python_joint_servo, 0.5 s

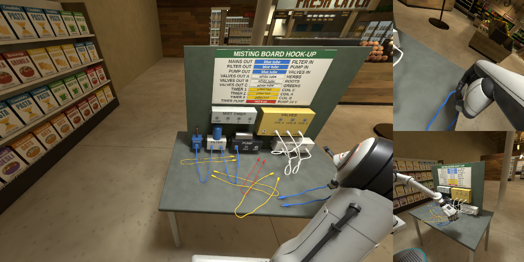R joints 49 25 103 -52 28 72, 472 -534 919, 14 0 -99, 3 -100 0, 0, tips 24 55 155, 27 74 157, 9 64 89, -14 60 80, -31 59 73. Torso joints 502. Base. Camera 28 158 1584, 81 3 -59, 4 -100 0
arm.servo_j([0.855, 0.435, 1.798, -0.916, 0.492, 1.258])
arm.gripper.move(0.000)
arm.move_thumb(0.024, 0.055, 0.155)
arm.move_index(0.027, 0.074, 0.157)
arm.move_middle(0.009, 0.064, 0.089)
arm.move_ring(-0.014, 0.060, 0.080)
arm.move_little(-0.031, 0.059, 0.073)
torso.move(0.502)
base.move(0.000, 0.000, 0.000)

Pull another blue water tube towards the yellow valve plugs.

arm.servo_j([0.882, 0.376, 1.640, -0.698, 0.680, 0.886])
arm.move_thumb(0.028, 0.079, 0.141)
arm.move_index(0.031, 0.051, 0.141)
arm.move_middle(0.009, 0.064, 0.090)
arm.move_ring(-0.014, 0.061, 0.079)
arm.move_little(-0.030, 0.059, 0.073)
